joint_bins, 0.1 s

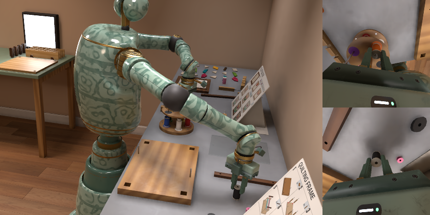R joints 89 74 -111 69 119 -74 -18, 426 -591 45, -1 0 -100, 53 -85 -1, 27. L joints 95 8 -99 104 116 -98 76, 373 -32 144, -1 0 -100, -77 -64 0, 25. Torso joints 332. Base. Camera -117 -1552 778, 22 90 -38, 98 -21 6

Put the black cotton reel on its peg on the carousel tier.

128 128 128 128 128 128 128 52 128 128 128 128 128 128 128 94 128 128 128 128
